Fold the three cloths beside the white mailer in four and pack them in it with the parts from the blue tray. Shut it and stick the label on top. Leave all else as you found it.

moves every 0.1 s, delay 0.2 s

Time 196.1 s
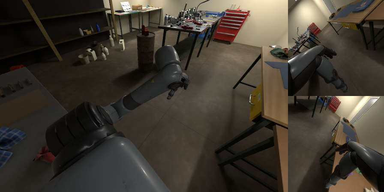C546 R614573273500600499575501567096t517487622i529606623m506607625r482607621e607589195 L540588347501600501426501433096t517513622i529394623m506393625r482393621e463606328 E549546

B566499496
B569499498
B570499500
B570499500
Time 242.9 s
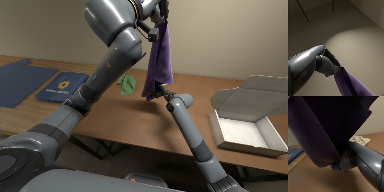C549 R509624361419557511514500599000t516538625i524551625m506549625r487548621e569620248 L514520358545557569469582452000t518463625i524448625m506449626r487453621e431585310 E509549

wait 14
R508499497500500498500 L493504500498500501500
R517498493501501497500 L485509499496500503500
R527497489501501495500 L476514498494500504500
R533494487501501493500 L470518498493500505500
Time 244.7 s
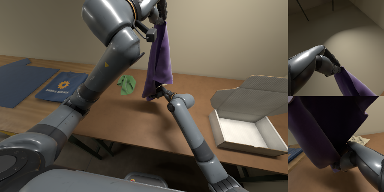C549 R512624360420559512514499599000t516538625i524551625m506549625r487548621e571620246 L511522358544560567467580450000t518463625i524448625m506449626r487453621e429586309 E509549

R535492485500502492500 L468521498492500506500
R534490486500502492500 L469523498492500506500
R531489486501502492500 L470524498491500506500
R529488487501502492500 L471524497491500506500
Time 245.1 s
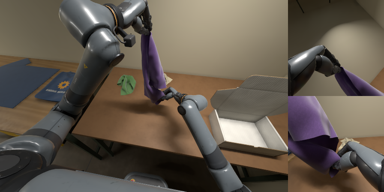C549 R527621354427567514517497599000t516538625i524551625m506549625r487548621e580619240 L498531357539570560461571441000t518463625i524448625m506449626r487453621e420590303 E509549

R526487487500501493500 L473524497492500506500
R524485488500501492500 L474526497492499506500
R521485488501500490500 L475526496491498505500
R518484488502499489500 L476527496491497505500
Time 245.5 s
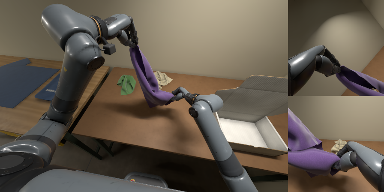C549 R539615349436575517519494598000t516538625i524551625m506549625r487548621e587617236 L486542356532580551456560433000t518463625i524448625m506449626r487453621e412593296 E509549

R517480488502498488500 L477528496492496505500
R516477489502497487500 L478528496492496505500e510522485
R515474489501497487500 L479529496492496504500e546538489
R515473489501497487500 L480531496492495504500e562540488
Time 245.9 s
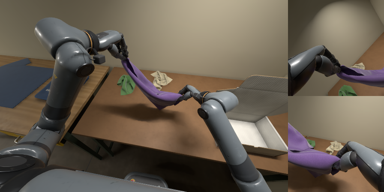C549 R548606343452586518513487598000t515538625i524551625m506549625r487548621e594613235 L474556354524588541456547423000t518463625i524448625m506449626r487453621e411599288 E509549

R514470489502497487500 L482533495492495505500e555531485
R511467489502497487500 L482533494492496505500e538521483
R508465489502497487500 L482533494492496505500e523515481
R506465490502497487500e511486520 L482533494492495505500e510511480
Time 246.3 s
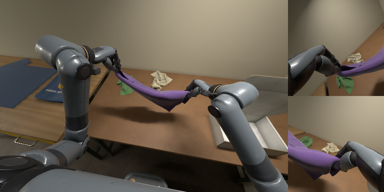C549 R553595339467592519507482598000t515538624i524551625m506549625r487548621e601607239 L466569351517593533459537417000t518463625i524448625m506449626r487453621e431614281 E509549

R504471492501497489500e482508527 L486528495494496504500e500508482
R503479495501498492500e457525531 L491520497495497503500e497505487
R500489498500499496500e464519522 L495510499
Re485506509 L498504500
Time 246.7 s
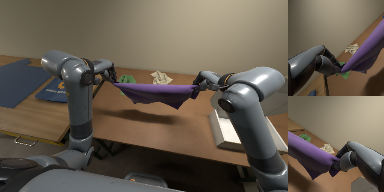C549 R557582335481596521500479598000t515539624i524551625m506549625r487548621e596609249 L460581349510597524462526411000t518463625i524449625m506449626r487453621e434618273 E509549

L501500500500500501500
L502499499
hold
hold
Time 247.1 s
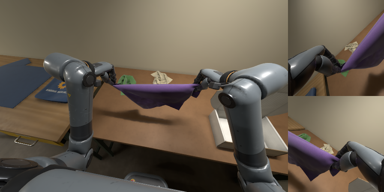C549 R557582335482596521500479598000t515539624i524551625m506549625r487548621e592610251 L460582349509597524462526411000t518463625i524449625m506449626r487453621e433618273 E509549

R499500500
hold
hold
hold
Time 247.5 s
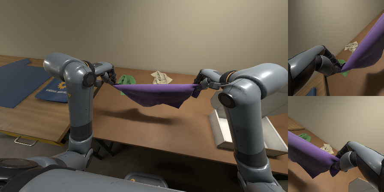C549 R557582335482596520500479598000t515539624i524551625m506549625r487548621e592610251 L460582349510597524462526411000t518463625i524449625m506449626r487453621e434618273 E509549

hold
hold
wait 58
R500500507500500499500 L502500508
R501501516 L504501516499500500500
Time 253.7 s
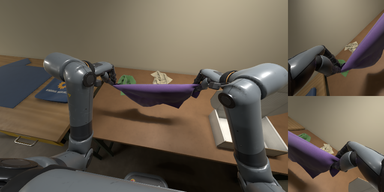C549 R557582336482596520500479598000t515539624i524551625m506549625r487548621e592610251 L460582349510597524462526411000t518463625i524449625m506449626r487453621e434618273 E509549

R501503526500500498500 L506503525
R500504532500500498500 L508505531499500500500
R500506532500500497500 L508507532499500501500
R501507530500500497500 L507508529499500501500
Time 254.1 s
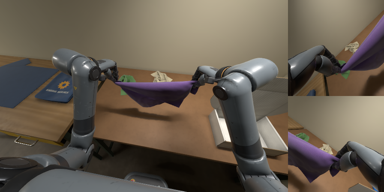C549 R557583345485597520499480598000t515539624i524551625m506549625r487548621e592608257 L462583358510597522462524411000t518463625i524449625m506449626r487453621e434615278 E509549

R501509525500500497500 L506509524499500500500
R501510522501500497500 L505510521499500500500
R501512519501500497500 L504512518
R501514516500501497500 L503514516499500501500
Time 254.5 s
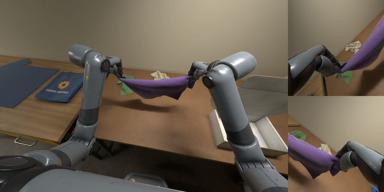C549 R557587357489597520498480598000t515539624i524551625m506549625r487548621e592605263 L465587370509598520462521410000t518463625i524449625m506449626r487453621e435613283 E509549

R501519513499500497500 L503519514
R501524512499500496500 L502524512499500500500
R501528510499500495500 L501528509498500500500
R500529507499500496500 L501529507
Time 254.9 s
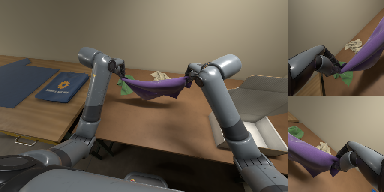C549 R558595363494598518497482598000t515539624i524551625m506549625r487548621e591605264 L466595376508598518462519410000t518463625i524449625m506449626r487453621e435613283 E509549

R500527503499500497500 L501527503499499501500
R499524498499500498500 L500524498498498501500
R499521492498500499500 L499521492498498501500
R498520487 L498520486499498501500
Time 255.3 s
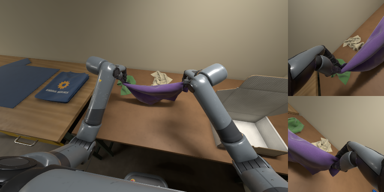C549 R558608364499599516496484599000t515539624i524551625m506549625r487548621e591607261 L466608377506599515463516409000t518463625i524449625m506449626r487453621e435615279 E509549

R497519482498500500500 L497519481499498501500
R497519477 L497518478498498500500
R497518475498500500500 L497517475498498500500
R496518473497500500500 L496517473498498501500e485506474
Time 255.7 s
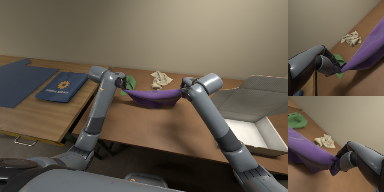C549 R557617356499599514496486599000t515539624i524551625m506549625r487548621e591610253 L465616369505599513465514407000t518463625i524449625m506449626r487453621e434619269 E509549

R496516472 L496516472498498501500e483504473
R495516472498500499500 L496516472497498501500
R496515473497500499500 L496516472
R496516474497500500500 L496515473498498501500
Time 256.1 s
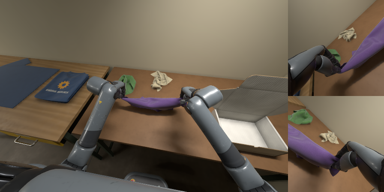C549 R555624344500599510496490599000t515539624i524551625m506549625r487548621e591613241 L464623357503599510468511406000t518463625i524449625m506450626r487453621e430621257 E509549

R497516475498501500500 L496515475497498501500
R497515476498502500500 L497514476497498500500
R496514476497502500500 L496514477498498500500
R496514476497502500500 L496514476498498501500
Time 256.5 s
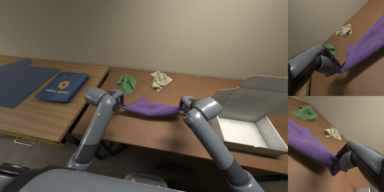C549 R554629334500600508498492600000t515539624i524551625m506549625r487548621e591615230 L462629347503600507470508405000t518463625i524449625m506450626r487453621e429622244 E509549

R496514476498502500500 L497513476497498501500
R496513476498502500500 L497513476497498501500
R497512475497502500500 L496513475498498501500
R496513474497502500500 L496512474498498500500
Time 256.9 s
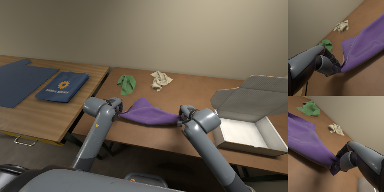C549 R552635324500600505501495600000t515539624i524551625m506549625r487548621e590615220 L461635337501600504473504404000t518464625i524449625m506450626r487453621e428621233 E509549

R496512474498502500500 L496511474498498500500
R496511475498502500500 L496510475498498501500
R497509480498502500500 L497509479498498501500
R498507486498501500500 L498506485498499500500
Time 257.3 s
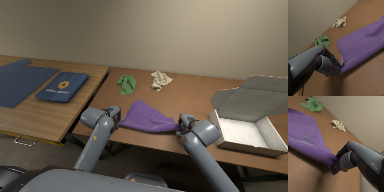C549 R551640313500600501504499600000t515539624i524551625m506549625r487548621e588613209 L459640326501600502476502403000t517464625i524449625m506450626r487453621e428618220 E509549

R499503493e503496494 L499504493
R500501498
R500500500
hold
